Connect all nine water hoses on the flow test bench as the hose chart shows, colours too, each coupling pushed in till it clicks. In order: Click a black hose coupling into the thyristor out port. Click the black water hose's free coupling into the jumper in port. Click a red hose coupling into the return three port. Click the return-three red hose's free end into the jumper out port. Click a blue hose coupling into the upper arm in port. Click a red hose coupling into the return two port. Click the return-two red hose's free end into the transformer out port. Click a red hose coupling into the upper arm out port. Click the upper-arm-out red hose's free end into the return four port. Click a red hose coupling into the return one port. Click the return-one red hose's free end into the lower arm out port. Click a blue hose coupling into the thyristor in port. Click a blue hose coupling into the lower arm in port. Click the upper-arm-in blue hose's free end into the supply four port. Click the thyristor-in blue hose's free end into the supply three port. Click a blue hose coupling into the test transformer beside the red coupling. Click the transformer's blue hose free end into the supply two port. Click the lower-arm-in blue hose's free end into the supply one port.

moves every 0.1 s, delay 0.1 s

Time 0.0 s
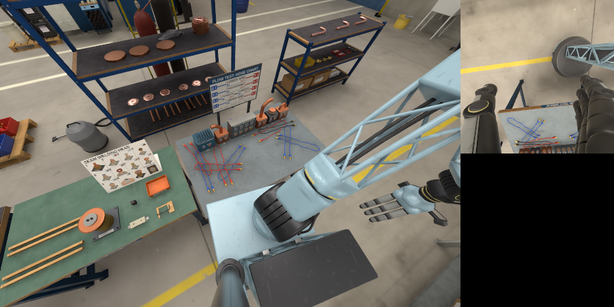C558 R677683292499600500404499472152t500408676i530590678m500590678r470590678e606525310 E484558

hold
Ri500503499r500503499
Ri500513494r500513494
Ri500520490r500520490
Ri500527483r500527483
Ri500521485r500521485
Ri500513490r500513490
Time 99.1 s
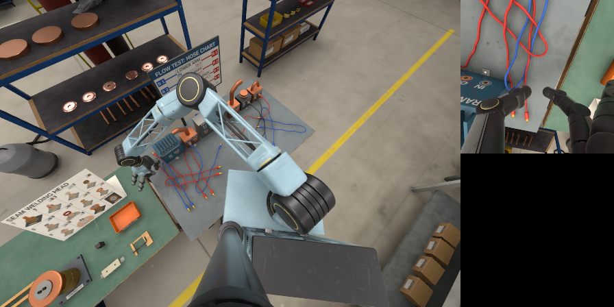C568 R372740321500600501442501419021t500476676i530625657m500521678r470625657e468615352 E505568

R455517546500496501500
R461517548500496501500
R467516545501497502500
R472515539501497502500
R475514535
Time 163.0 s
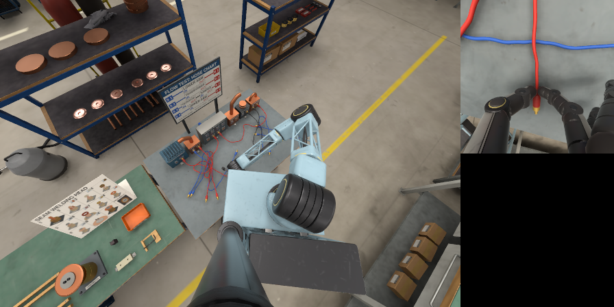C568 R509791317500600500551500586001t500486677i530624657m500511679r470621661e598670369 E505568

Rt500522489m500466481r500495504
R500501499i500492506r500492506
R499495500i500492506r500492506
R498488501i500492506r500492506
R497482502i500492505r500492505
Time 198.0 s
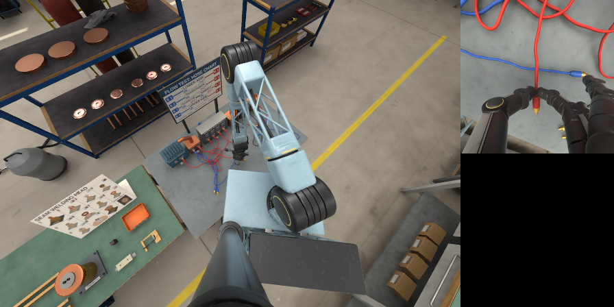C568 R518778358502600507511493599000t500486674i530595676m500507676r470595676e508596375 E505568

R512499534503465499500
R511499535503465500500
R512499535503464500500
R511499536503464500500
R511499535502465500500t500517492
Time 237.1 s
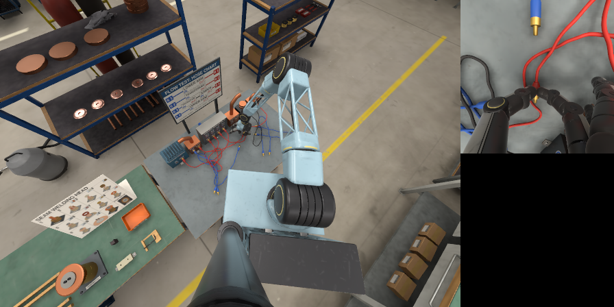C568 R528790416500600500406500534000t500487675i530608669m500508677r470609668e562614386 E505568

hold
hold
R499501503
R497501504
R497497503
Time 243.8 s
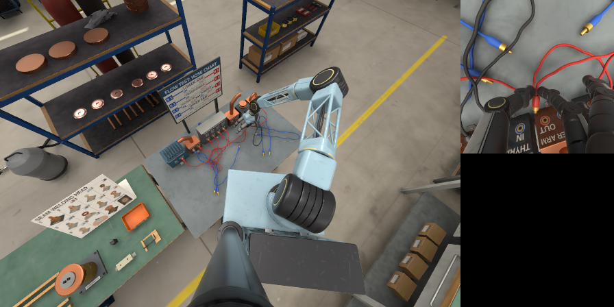C568 R533780428480598497412481455001t500485677i530594676m500510679r470594676e604627376 E505568

R487509516500489502500
R491506510
hold
hold
hold
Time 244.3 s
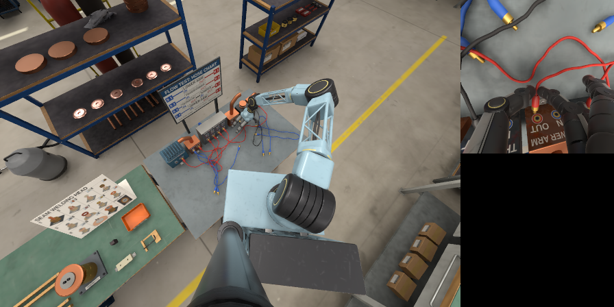C568 R529783434478597493423478441001t500485677i530594676m500510679r470594676e603637376 E505568

hold
R498500502500498500500
R496500504500496500500
R494500505500495500500
R494500505500496500500
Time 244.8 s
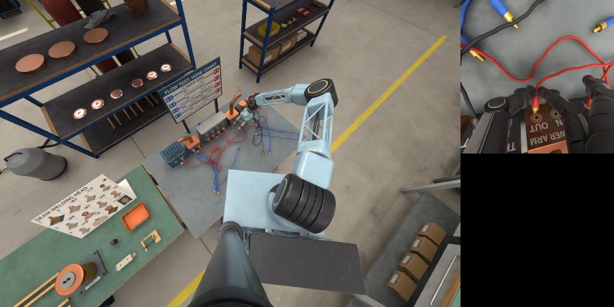C568 R528783435478597492424478439001t500485677i530594676m500510679r470594676e602638376 E505568

R495499506500497500500
R496499506
R495500506
R495500506
R496500505
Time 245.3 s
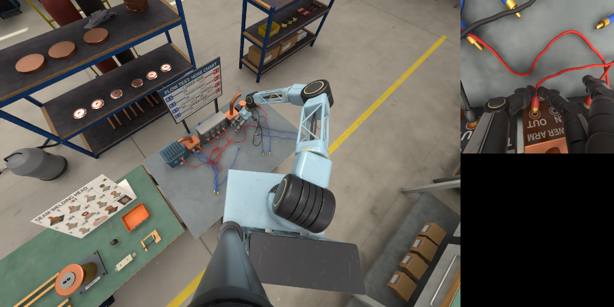C568 R526783437478597491427478436001t500485677i530594676m500510679r470594676e599640377 E505568

R497500504
R498500503
hold
hold
hold
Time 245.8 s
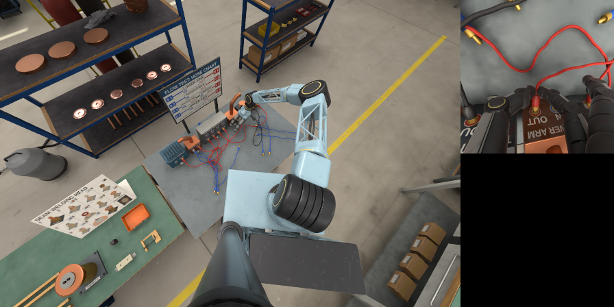C568 R524783439478597491427478436001t500485677i530594676m500510679r470594676e597641378 E505568

R498499502500499500500
R498498503
R497498504500499500500
R496498505
R493499507501499500500
R492499508
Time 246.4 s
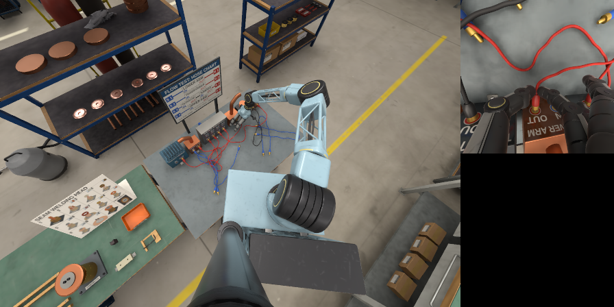C568 R524782440479597490428478435001t500485677i530594676m500510679r470594676e595642379 E505568

R491499509
R491499511
R491499510
R494499506
R499498502501500501500
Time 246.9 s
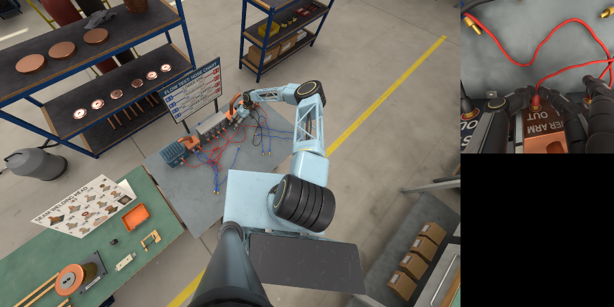C568 R522783442479597490428478434001t500485677i530594676m500510679r470594676e593643379 E505568

R503499497
R503499497
hold
hold
R500498500m500467481
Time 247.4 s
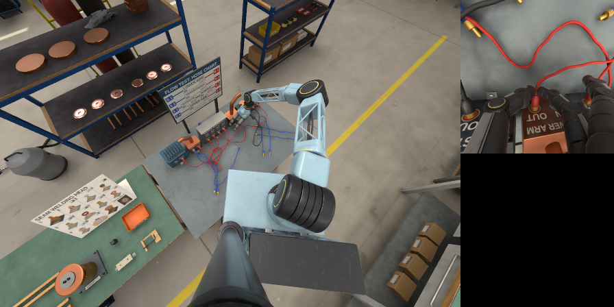C568 R523782440479597491428478434001t500485677i530594676m500510679r470594676e595641379 E505568

Rt500516492i500508496m500476487r500508496
R500497500t500502497i500520489m500496495r500520489
R500496500t500493499i500519489m500510499r500523486
R503488498500499500500t500491499i500519487m500512499r500519487e509492497
R509479494500498499500i500514489r500512491
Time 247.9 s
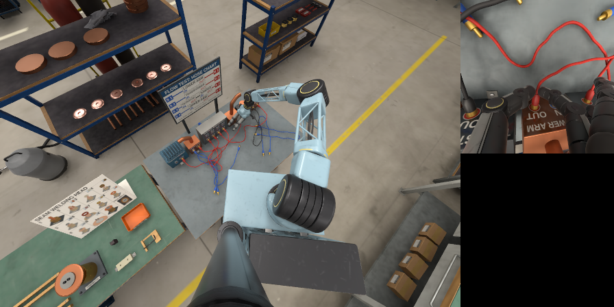C568 R523781440479597491428478434008t500483675i530613666m500514677r470615665e595641379 E505568

R524472490501493497500t500496500m500505500r500507494
R540471489503488495500
R556478489504483494500e530468489
R566488489504482493500r500501499e533474486
R570496489505481493500e532479484
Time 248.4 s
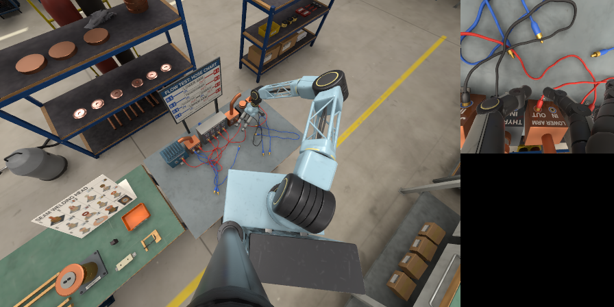C568 R542770436487599492441486421021t500477676i530625657m500521678r470624657e606627375 E505568

R569501490505482493500e531484483
R565504491505483493500e527487484
R559509491505486494500e524493485
R541514494503491496500
R523516497
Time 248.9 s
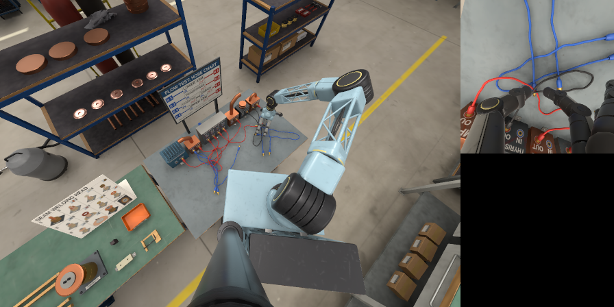C568 R575772431499600500465500406021t500477676i530625657m500521678r470624657e621619367 E505568

R507513500
hold
hold
R500500499
R500502500t500501500
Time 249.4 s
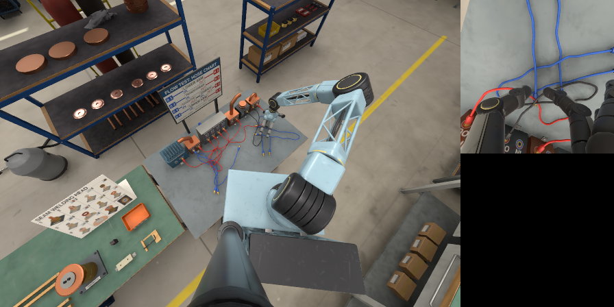C568 R578776431500600500466500406021t500477676i530625657m500521678r470624657e623622366 E505568

R497511502501498500500t500503500m500496500
R495520503501497500500
R495528502500497500500t500501500m500499500e492526505
R496530503500497500500t500508497i500496504m500489496r500497503e493527503
R498528501t500500501i500500501m500500501r500501500e494524502
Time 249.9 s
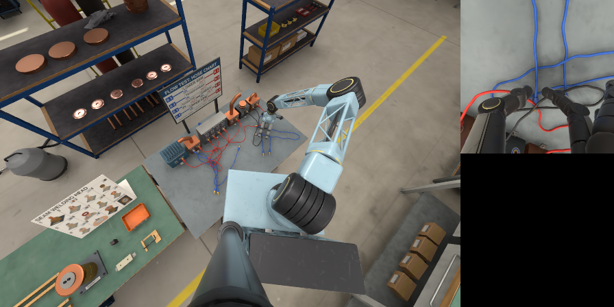C568 R577784432500600500470500405016t500479675i530625657m500518677r470624657e621628367 E505568

R500522500t500506498i500497503m500490497r500497503e495519502
R500512500t500498501i500501499m500504502r500501499
hold
hold
Ri500503497
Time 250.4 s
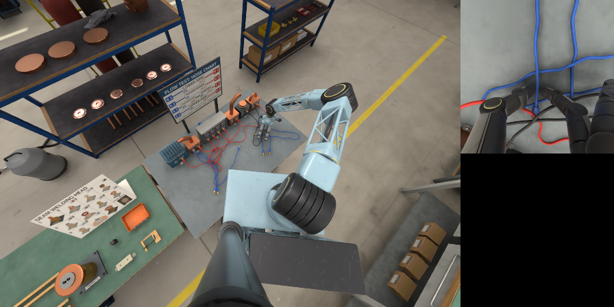C568 R576791432500600500471500404011t500481675i530623659m500516678r470624657e619636368 E505568

hold
R497497501
R495495501
R491494502
R489497502
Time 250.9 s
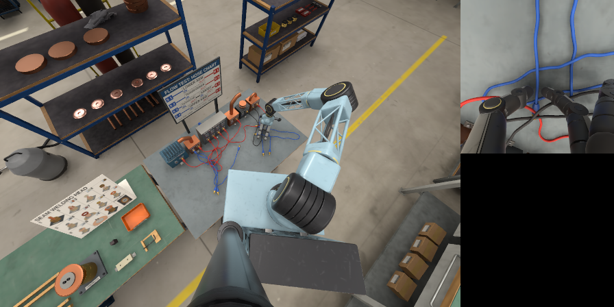C568 R575790432500600501471501404013t500481675i530623659m500517678r470624657e618634368 E505568

R488499503
R489501503
R493502502
R497503501
R499503500
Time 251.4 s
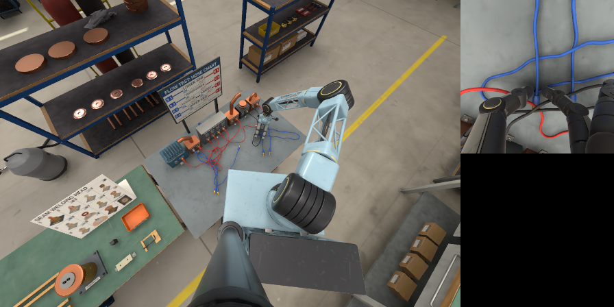C568 R570790434500600500471500404014t500481675i530623659m500518678r470624657e615634370 E505568

Rm500499500
hold
hold
R500500500t500502500i500502498m500497500
Rt500504500m500496500
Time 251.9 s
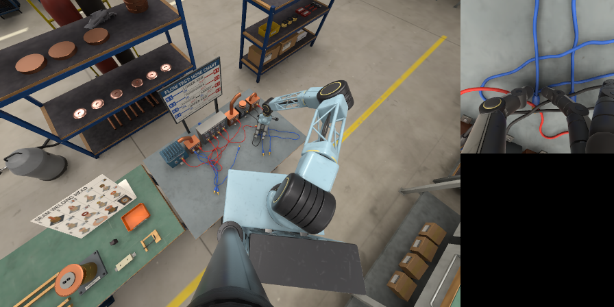C568 R570790434500600500471500404013t500481675i530622659m500517678r470624657e615635371 E505568

Rm500496500
R499502501t500504500m500495500
Rt500504501m500495500
Rt500504501m500499500
Rt500504500
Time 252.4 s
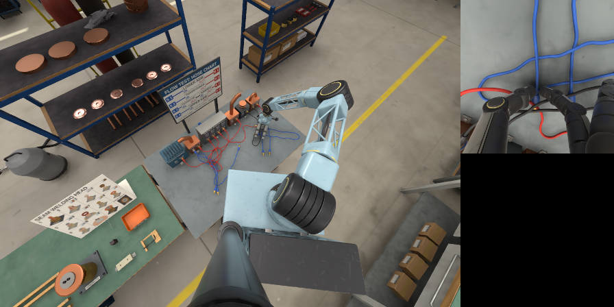C568 R570790434500600500471500404005t500486676i530621660m500515678r470624657e615635371 E505568

R500502500t500506500
Rt500506500
Rt500505500
Rt500502499m500497499
R501501500t500510495i500501499m500484494r500496504
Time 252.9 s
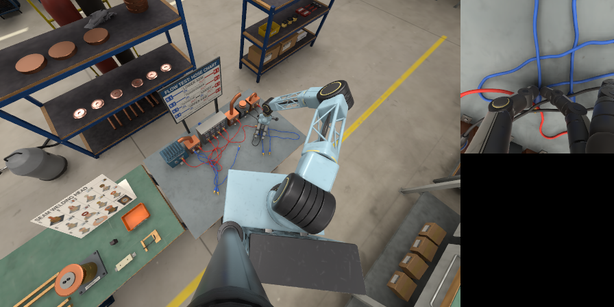C568 R570790434500600500471500404000t500492677i530621660m500515678r470624657e615635371 E505568

R508499498t500517491i500497502m500473488r500493506
R516496495t500520489i500493505m500469484r500493506e513497493
R521494493i500493505r500492506
R523494493i500496503m500471484r500492506
R522493493i500499501r500492506
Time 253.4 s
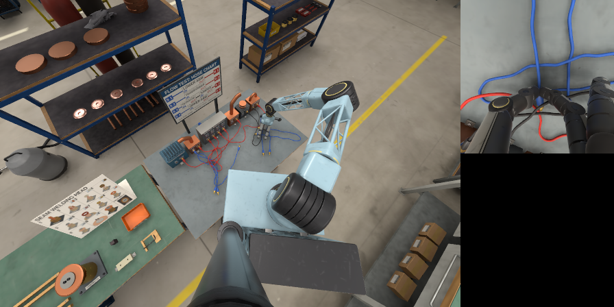C568 R576789432500600501471501404000t500493675i530609670m500512677r470615665e619634368 E505568

R521490493r500492505
R519485494i500501499r500492505
R515482495r500493504
R510481497r500493504e512487492
R506482499i500497502e509488494
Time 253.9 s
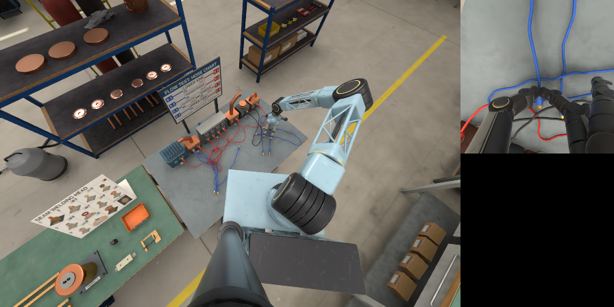C568 R586782429500600501471501404000t500493675i530608670m500512677r470604672e626627364 E505568

R503489499i500495503r500496502
Rr500497501
Ri500498501
Ri500498501r500497501
Ri500498501r500497501
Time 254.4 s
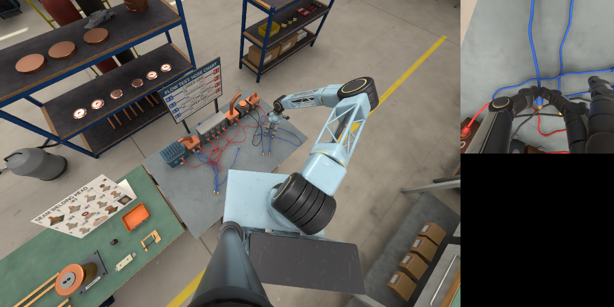C568 R587779428500600501471501404000t500493675i530603673m500512677r470598675e628624362 E505568

Ri500498501
Ri500498501
R501500501500501500500i500498501
R509502504500503500500i500498501
R518506509500506500500
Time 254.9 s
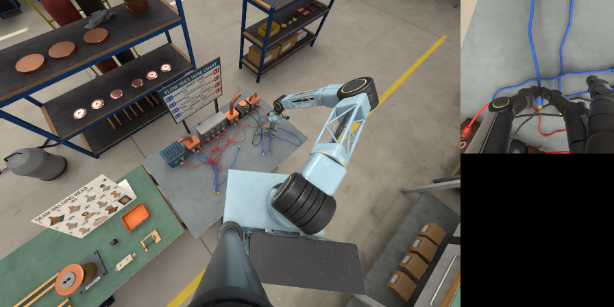C568 R588779429500600501470501405000t500493675i530600674m500512677r470595676e628624362 E505568

R525509513500509500500i500498501
R527510514500510500500
R527510514500510500500
R527511514500509500500i500499500e504521496
R526513513500507500500
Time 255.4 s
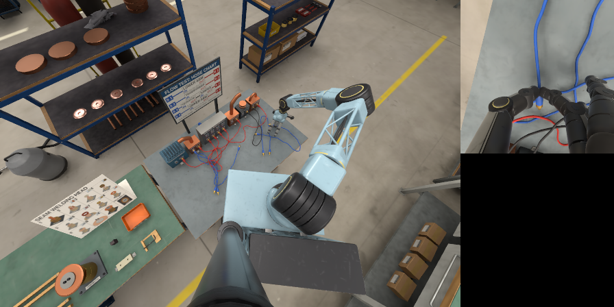C568 R601784436500600500454500411000t500493675i530598675m500512677r470595676e630632360 E505568

R525516511500505500500i500499500
R516517509i500497501
R508517505
R502512502
hold
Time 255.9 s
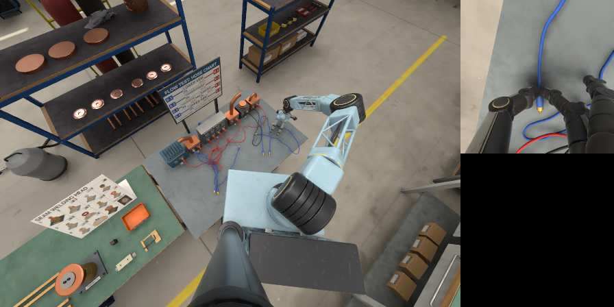C568 R609792440499600499450499413000t500493675i530595676m500512677r470595676e630641360 E505568

hold
hold
hold
Rm500471485
Rt500513493i500506497m500478489r500506497
Rt500499498i500519490m500492497r500517491
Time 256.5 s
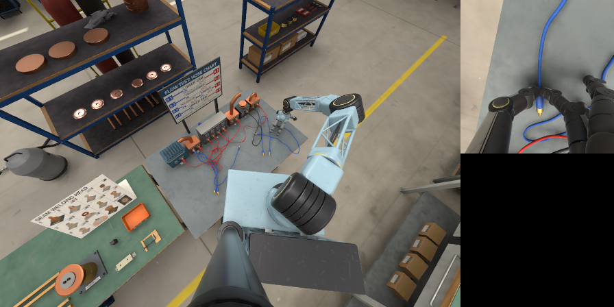C568 R609792440500600500450500413000t500493675i530595676m500512677r470595676e629642360 E505568

Rt500489500i500522487m500504500r500522487
Rt500487501i500521485m500506501r500519487
Rt500488501i500512490m500507502r500515489
Rt500490501m500505501
Rt500492501m500502500
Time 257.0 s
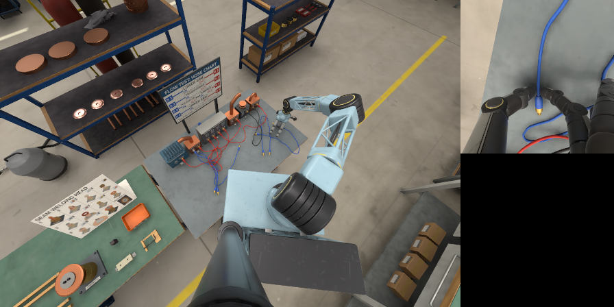C568 R609792440500600500450500413010t500483675i530621660m500516678r470620661e629642360 E505568

Rm500501500
Rm500499500
Rt500506498i500498502m500489496r500497503
Rt500514495i500495505m500479491r500493506
Rt500520492i500491507m500473486r500493506
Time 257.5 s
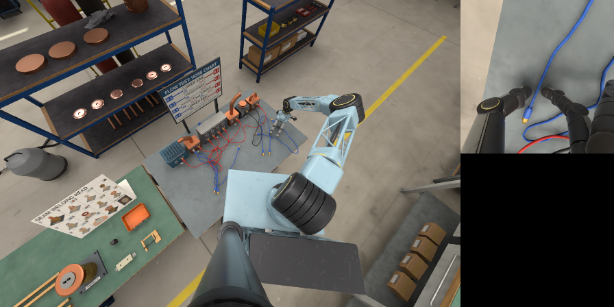C568 R609792440500600500450500413014t500478675i530624657m500515677r470624657e629642360 E505568

Rt500498502i500502498m500510504r500503497
Rt500493504m500516507
Rm500517507
Rt500495502m500506502
hold
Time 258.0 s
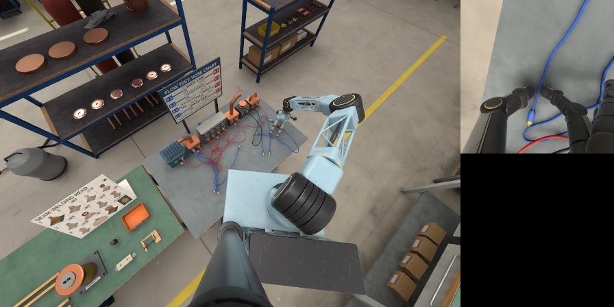C568 R609792440500600500450500413011t500482675i530624658m500517678r470624657e629642360 E505568

Rt500497501
R498500501500501500500m500501500
R492499504500505500500t500497501
R486498508500508500500
R484498510500510500500m500499500
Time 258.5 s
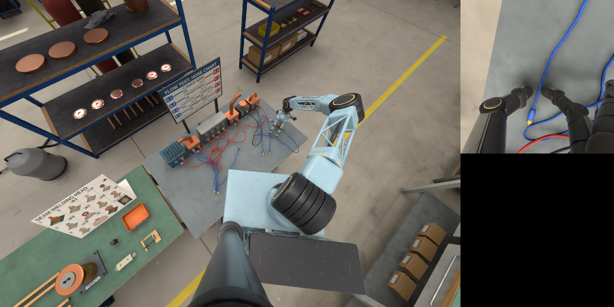C568 R607792441500600500448500415015t500480676i530624657m500518678r470625657e628642361 E505568

R485499510500509500500t500501500e489503507
R488503508500509500500e489506507
R491504506500507500500e491505505
R494502504e495504503
R497502501500501500500
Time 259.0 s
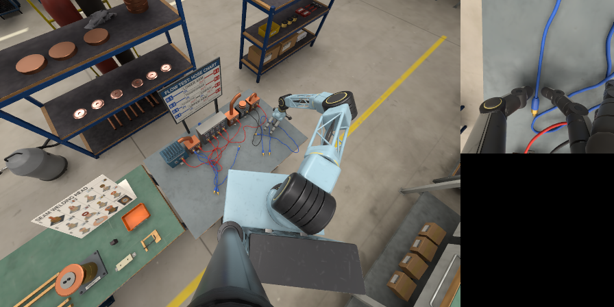C568 R601792446500600500435500424014t500480676i530624657m500518678r470625657e622643365 E505568

hold
Rt500500499
Rt500503500m500496500
R501500499t500505500m500494500
R502500500
R502501500t500505500m500494500
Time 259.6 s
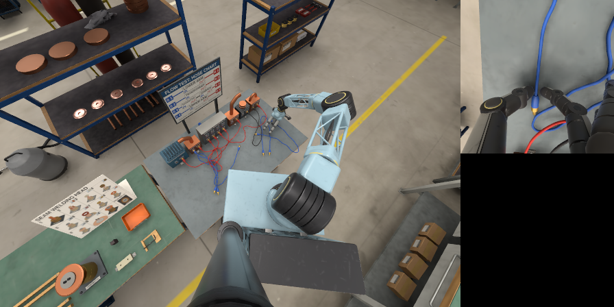C568 R600792446500600500434500425009t500482676i530624657m500515678r470625657e623643365 E505568

Rt500505500m500494500
R500502499t500505500m500494500
R500502499t500506499m500493499
Rt500504499m500497499
Rt500509496i500498501m500487494r500498502
